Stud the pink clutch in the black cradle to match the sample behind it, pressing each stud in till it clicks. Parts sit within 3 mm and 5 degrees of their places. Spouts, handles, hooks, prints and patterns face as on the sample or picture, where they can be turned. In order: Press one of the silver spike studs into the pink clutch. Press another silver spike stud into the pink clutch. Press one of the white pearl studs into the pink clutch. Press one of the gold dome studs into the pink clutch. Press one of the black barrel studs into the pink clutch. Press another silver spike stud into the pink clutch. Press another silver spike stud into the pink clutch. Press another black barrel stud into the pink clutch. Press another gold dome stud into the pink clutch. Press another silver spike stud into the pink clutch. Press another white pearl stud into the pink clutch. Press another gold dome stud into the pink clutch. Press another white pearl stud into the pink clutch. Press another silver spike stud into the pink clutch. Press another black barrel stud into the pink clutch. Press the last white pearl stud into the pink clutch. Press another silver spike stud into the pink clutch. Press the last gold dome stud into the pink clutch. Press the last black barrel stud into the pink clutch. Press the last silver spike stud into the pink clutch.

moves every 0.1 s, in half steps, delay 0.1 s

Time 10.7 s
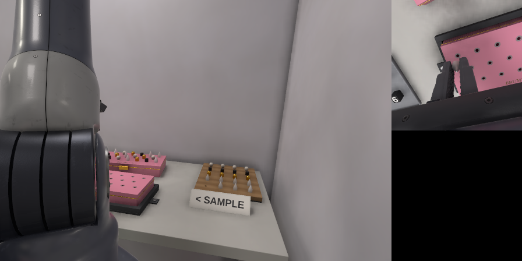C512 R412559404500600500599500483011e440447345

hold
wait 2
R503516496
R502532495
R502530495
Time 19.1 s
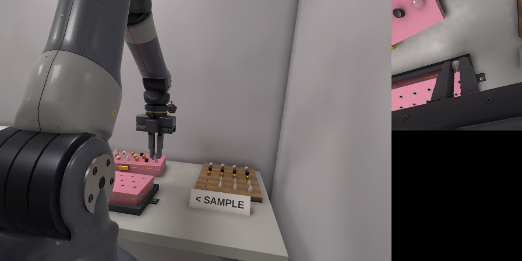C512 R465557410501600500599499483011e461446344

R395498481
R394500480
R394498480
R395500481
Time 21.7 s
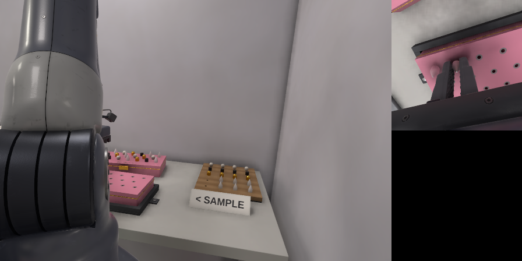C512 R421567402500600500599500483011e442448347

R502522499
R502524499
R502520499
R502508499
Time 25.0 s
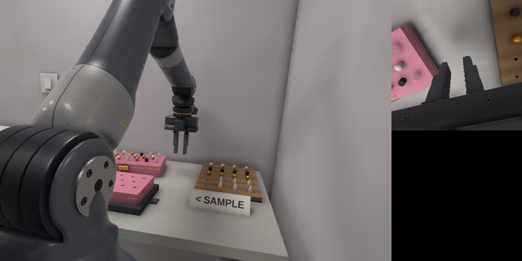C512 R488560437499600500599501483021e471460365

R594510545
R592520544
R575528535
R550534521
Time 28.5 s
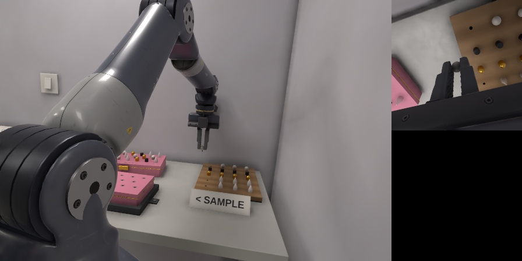C512 R502557443500600500599500483013e479467371

R407498445
R407498445
R407498445
R410498446
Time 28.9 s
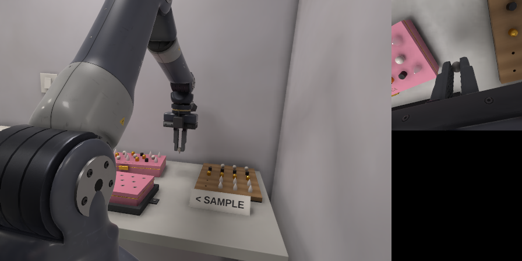C512 R482557432500600500599500483013e469456361

R410498446
R410498446
R407498445
R408498447
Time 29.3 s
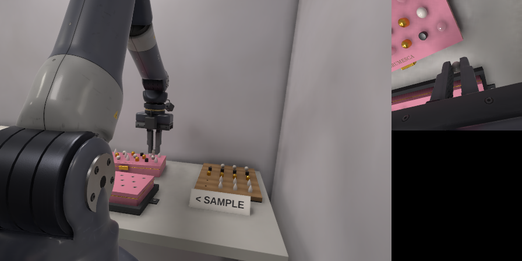C512 R462557420500600500599500483013e460449352

R407498445
R410500446
R412500445
R414502449
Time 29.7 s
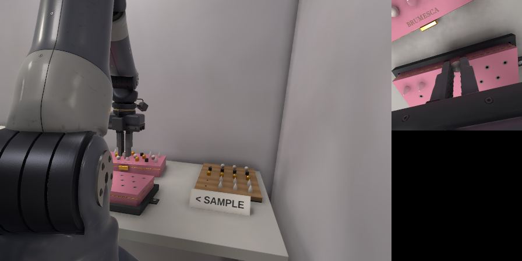C512 R442557408501600500599499483013e452445344

R436510461
R460516476
R482516487
R495512496
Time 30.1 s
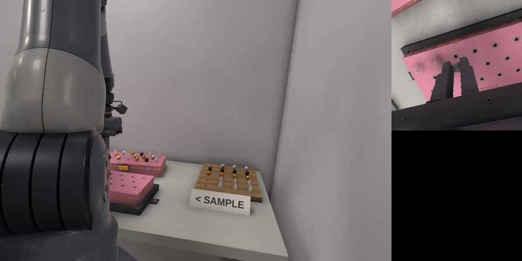C512 R429559401500600500599500483013e447444340

R502506499
hold
hold
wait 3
R504500500
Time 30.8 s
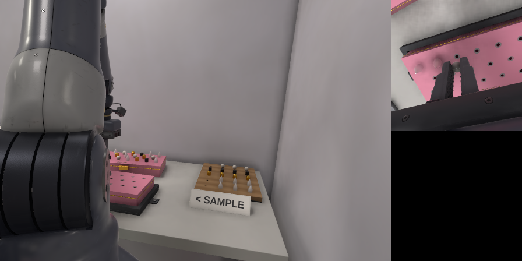C512 R429561400500600500599500483013e447445341

hold
hold
hold
R501510497
R499520498
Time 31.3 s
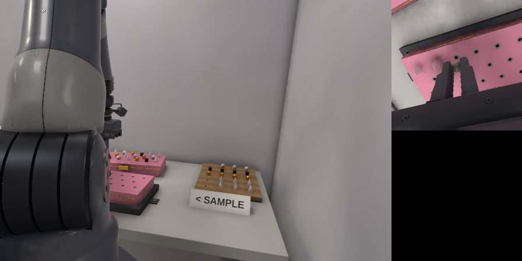C512 R429561401500600500599500483013e447445341

R500524500
R502520499
R502518499
R502520499
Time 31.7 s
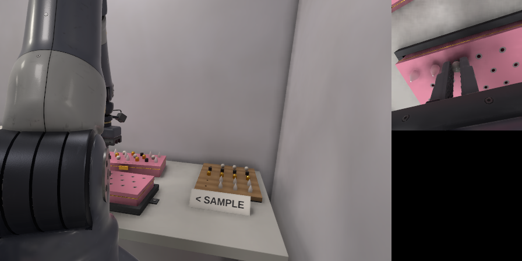C512 R429566401500600500599500483013e446446344

R502520499
R501524497
R501526497
R502522499
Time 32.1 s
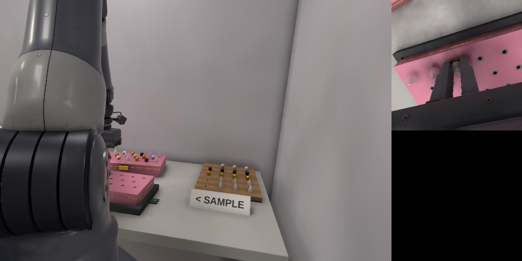C512 R429567401500600501599500483013e445447346

R501508497
R501498497
R501494497
R502492499
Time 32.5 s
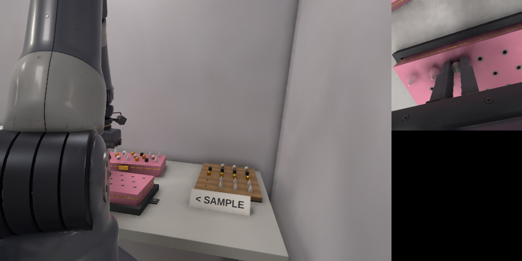C512 R429568401500600500599500483013e446447346

R502492499
hold
hold
R501498497
R501500497500500500510
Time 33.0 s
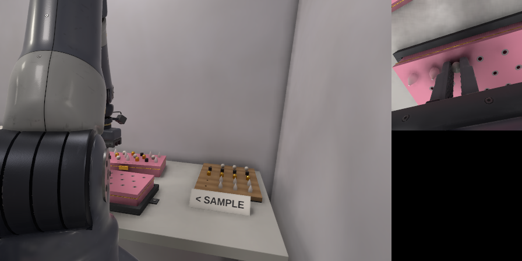C512 R429567401500600500599500483013e446447345

R502500499500500500509
hold
hold
R501496497
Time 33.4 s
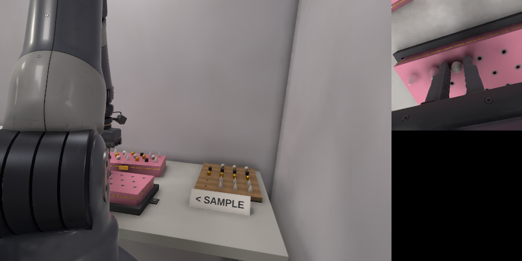C512 R429567401500600500599500483022e446447346

R503478496
R506460499
R526452506
R549452515
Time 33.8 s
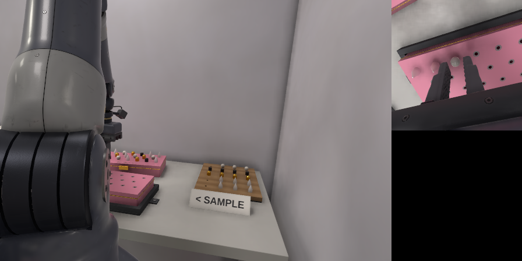C512 R430561401500600500599500483022e447445343

R573474522
R592494528
R598506531
R600506530
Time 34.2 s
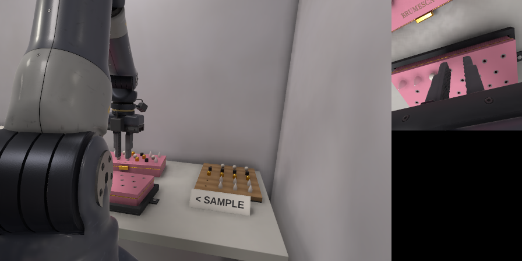C512 R447557407500600500599500483022e453444341

R600506530
R599506529
R600506530
R598506531
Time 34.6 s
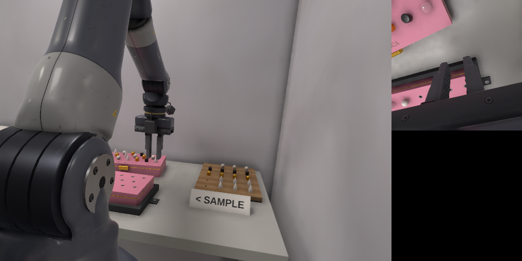C512 R468558414499600500599501483022e460447347

R597506530
R597506530
R597506530
R595508529
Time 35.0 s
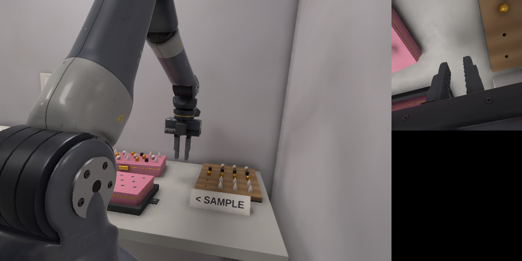C512 R490560421499600500599501483022e470452354

R591518526
R583528524
R560532518
R532530510
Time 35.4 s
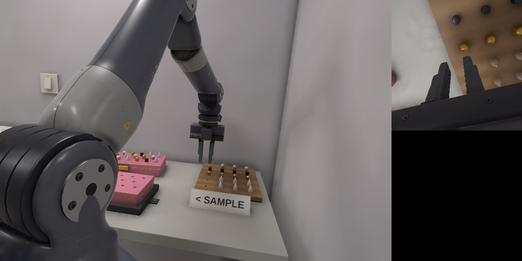C512 R509565427499600500599501483022e480459362

R513518502
hold
hold
hold
hold
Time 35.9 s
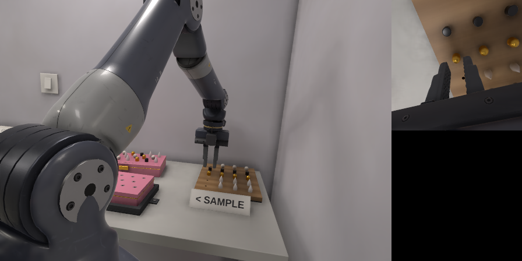C512 R511568428500600500599500483022e483463364

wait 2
R496498497
hold
R499498498
hold
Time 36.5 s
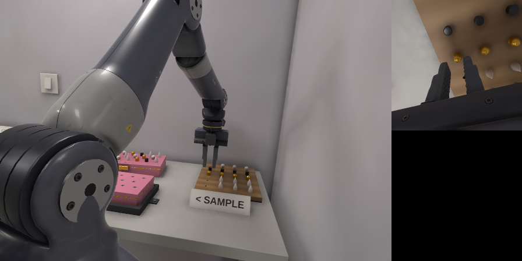C512 R511568428500600500599500483022e483463364

R501502497
R501514497
R501528497
R502530499
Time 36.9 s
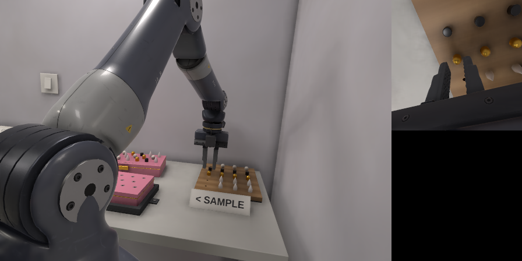C512 R511571428500600500599500483022e483463365

R502524499
R501514497
hold
hold
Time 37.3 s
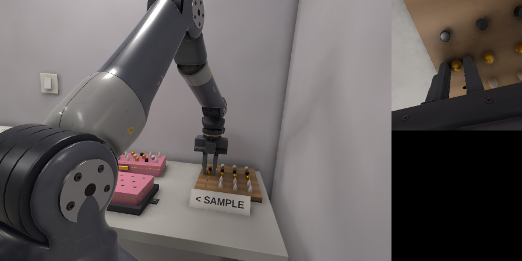C512 R511575428500600500599500483022e484466367

R499498498500500500478
hold
hold
hold
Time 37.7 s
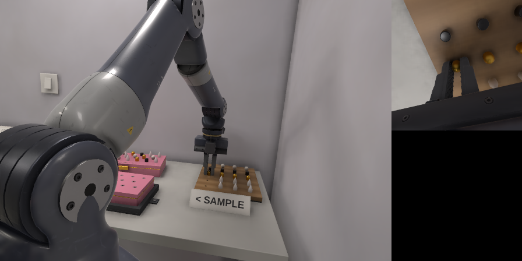C512 R511575429500600500599500483012e484466367

R499494498
R499478498
R498456496
R489428492
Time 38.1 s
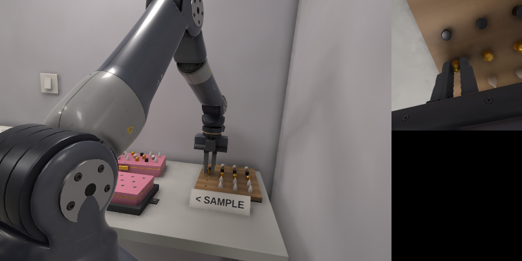C512 R511572429500600500599500483012e484465366

R475412486
R444434476
R414466466
R400486461
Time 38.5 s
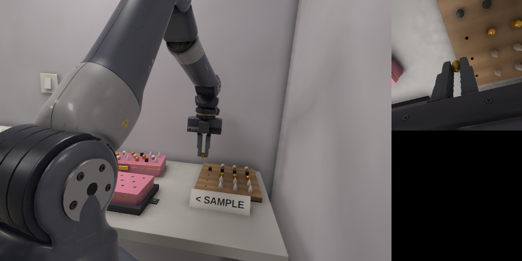C512 R502558425500600500599500483012e478456358

R399494459
R398498457
R399500459
R397498460
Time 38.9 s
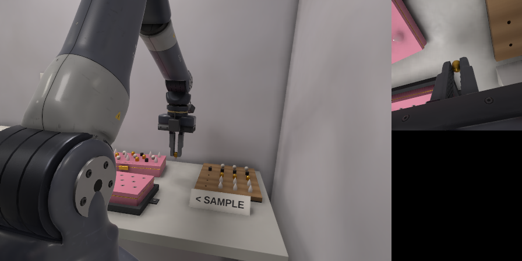C512 R480557416500600500599500483012e467449350

R397498460
R399498459
R399498459
R400500461
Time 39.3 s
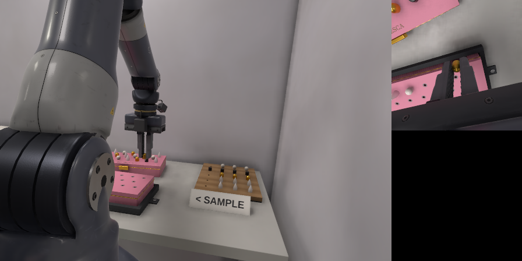C512 R457557407501600500599499483012e458445343

R404502460
R427510469
R454516482
R479518491
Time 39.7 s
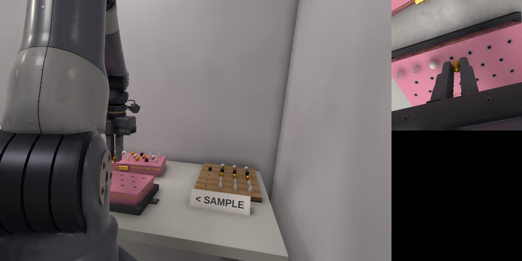C512 R439558400501600500599499483012e451443338

R495512498
hold
R502500499
hold
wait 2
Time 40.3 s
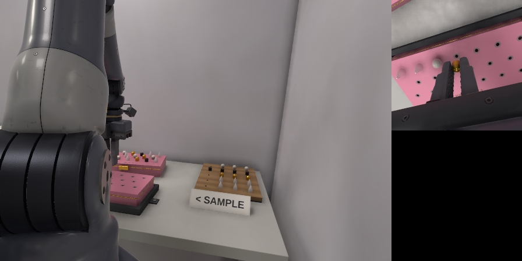C512 R437560399500600500599500483012e450444339

hold
R502500499
R504500500
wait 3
R499512498
R499524498
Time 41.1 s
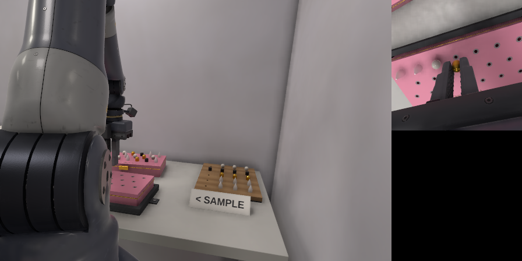C512 R438561399500600500599500483012e450444339

R500524500
R502520499
R501520497
R501520497
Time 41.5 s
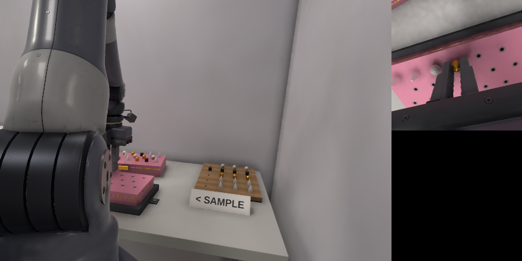C512 R437566399500600500599500483012e449445343

R502518499
R502520499
R502522499
R501518497
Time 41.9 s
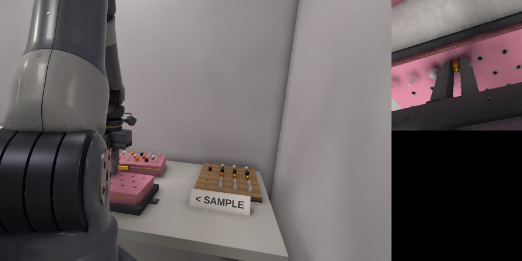C512 R437568399500600500599500483012e449446345

R501508497
R501498497
R501494497
hold
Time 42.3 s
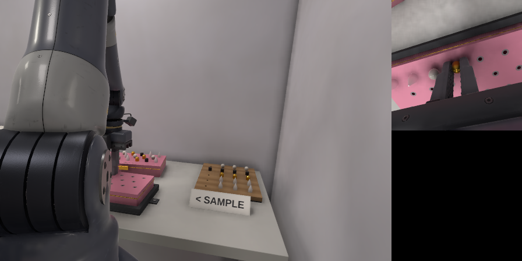C512 R437568399500600500599500483012e449446345

hold
R502494499
hold
R502494499
hold
